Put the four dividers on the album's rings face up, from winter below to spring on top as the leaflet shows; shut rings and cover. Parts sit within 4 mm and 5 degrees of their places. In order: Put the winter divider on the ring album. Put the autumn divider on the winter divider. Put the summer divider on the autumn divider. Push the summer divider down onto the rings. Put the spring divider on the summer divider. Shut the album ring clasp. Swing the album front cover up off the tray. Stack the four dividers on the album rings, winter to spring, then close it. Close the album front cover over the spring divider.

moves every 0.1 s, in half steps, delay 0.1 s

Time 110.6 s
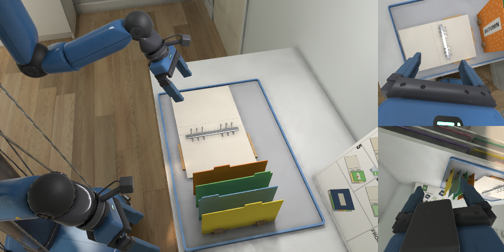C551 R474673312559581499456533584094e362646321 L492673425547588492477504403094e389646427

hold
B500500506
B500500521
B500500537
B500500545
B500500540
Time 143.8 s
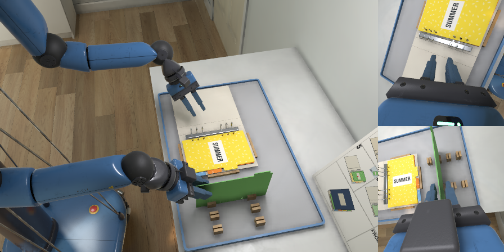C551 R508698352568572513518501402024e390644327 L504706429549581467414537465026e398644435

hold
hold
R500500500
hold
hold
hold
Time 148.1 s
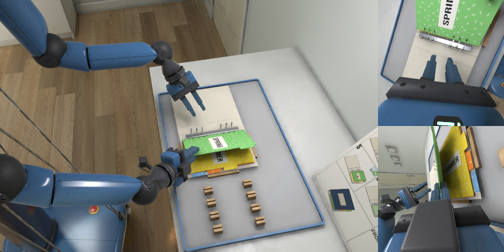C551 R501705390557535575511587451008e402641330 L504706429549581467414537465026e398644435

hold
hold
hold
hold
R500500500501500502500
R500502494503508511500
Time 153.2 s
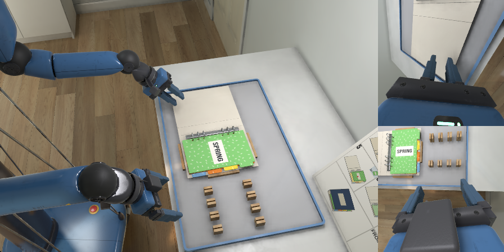C551 R485691342557579522536501407094e372646323 L485710449566575503427566482026e371646429

L479536525512496495500
L491524510
hold
hold
L500500500
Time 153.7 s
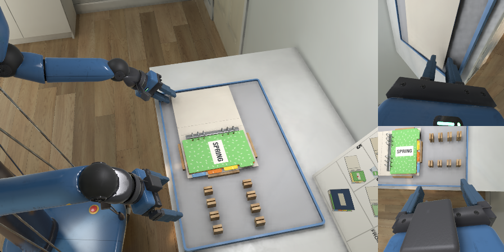C551 R485691343557579522535500407094e372646323 L479716457570571513431571487026e367645428

hold
L502502501
L504506501500502500500
L504506501
L501504502
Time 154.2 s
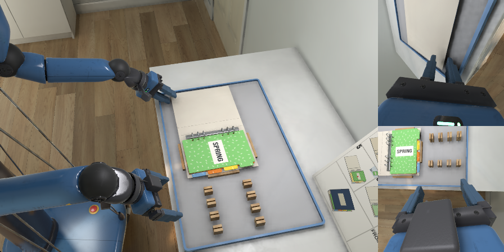C551 R485691343557579522535500407094e372646323 L480718457570571513430571488026e368645428

L500504500
L500500500
hold
L500500500
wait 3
L504500501
L510500503498498499500
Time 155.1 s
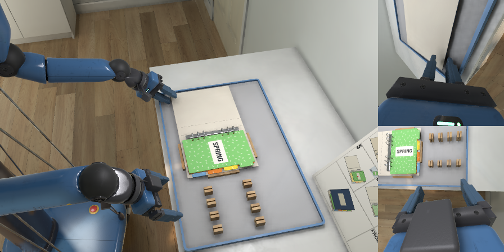C551 R485691342557579522535500407094e372646323 L480718457570571513430571488026e368645428

L514500502
L514498502500500500500
L510498503
L508496502503502497500
L506494502508508494500
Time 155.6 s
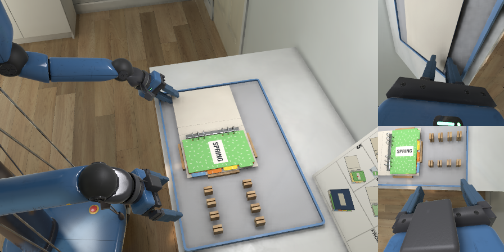C551 R485691343557579522536500407094e372646323 L482718457569571513430571487027e370646429

L504488499517516492500
L505478497525522492500
L506468493531526494500
L505460487535530499500
L505452483541534502500
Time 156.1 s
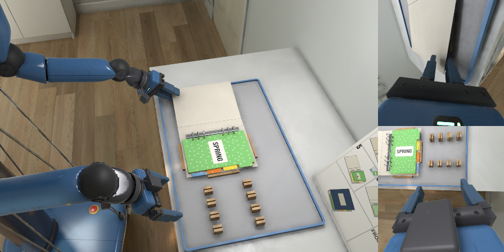C551 R485691342557579522535500407094e372646323 L483713457576564513435575511027e368645428

L507446475545536503500
L507444465548540506500
L506442454551542509500
L508444446552540507500
L510450438550540507500
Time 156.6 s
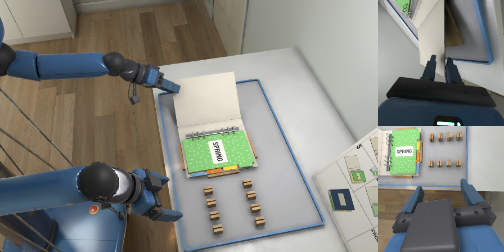C551 R485691343557579522535500407094e372646323 L484698448577562513445555563027e362645428

L509458432546538508500
L510468428543536509500
L511476426543536509500
L511484426542534507500
L510490428540534506500
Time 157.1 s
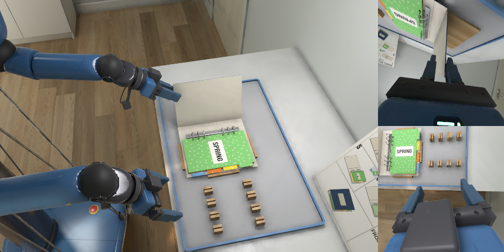C551 R485691343557579522535500407094e372646323 L487687429577562513472514595027e362645433

L510492430539534508500
L512496431541534509500
L514504431542534507500
L516512432544536507500
L518520432546538508500
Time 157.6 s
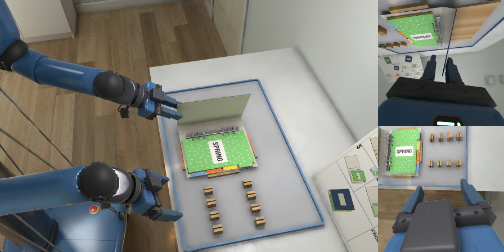C551 R485691343557579522535500407094e372646323 L490686410578562513505474596026e371646434

L517528434547538510500
L514536438548540513500
L513544441548540513500
L514548448546540512500
L512550455546540512500
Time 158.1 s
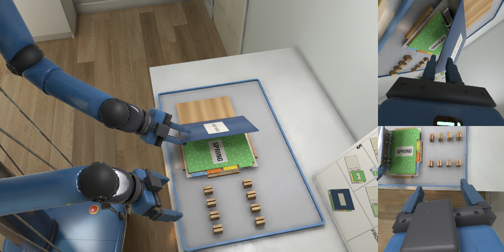C551 R485691342557579522535500406094e372646323 L494695392577563513541437566027e383646427

L507548465542538513500
L503544472536534513500
L503534482529528510500
L501526488523522508500
L500520492517516506500
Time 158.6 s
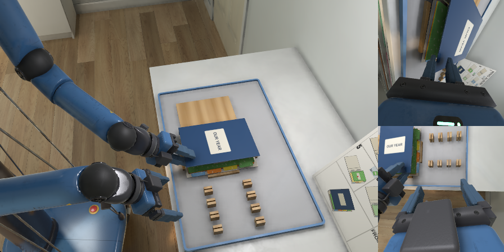C551 R485691342557579522535500407094e372646323 L496708383574566512563425521027e391644421

L500514494512510503500
hold
L500500500500502500500
hold
hold
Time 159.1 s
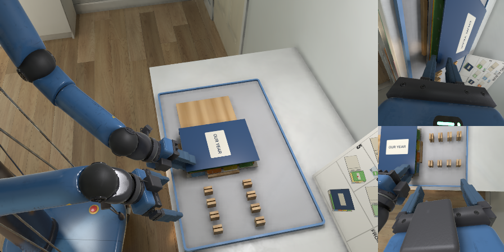C551 R485691342557579522535500407094e372646323 L496711381573567512567426508026e393644419

L476498496
L452494494499500502540
L437472502500500508540
L433446511497500512540
L431434517496500514540
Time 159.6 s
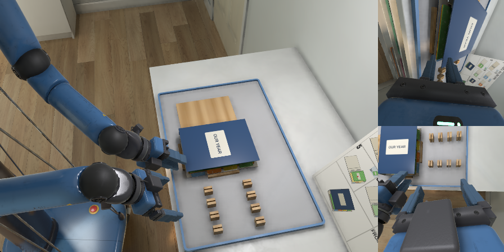C551 R485691342557579522536501407094e372646323 L487708381571569512569428508035e386645423

L433432520498500516540
L439436519498500516530
L448444515497500512500
L471468509498500508500
L491490502
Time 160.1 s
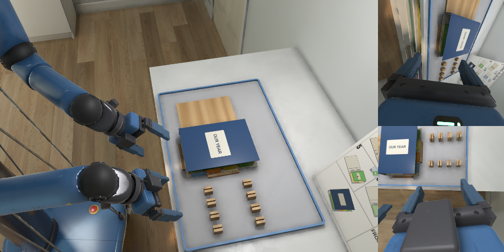C551 R485691343557579522536500407094e372646323 L470690386562578509577437510094e374646434

hold
hold
hold
hold
hold
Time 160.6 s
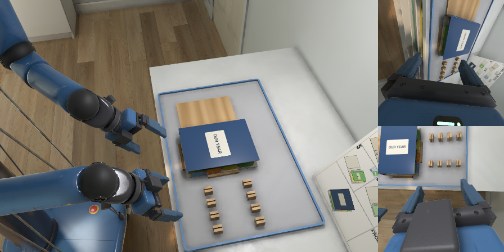C551 R485691342557579522535500407094e372646323 L469689386561579509578439510094e374646434

hold
hold
hold
hold
hold
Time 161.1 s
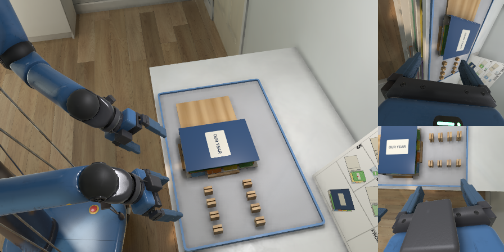C551 R485691342557579522535500407094e372646323 L469689386561579509578439510094e374646434

done
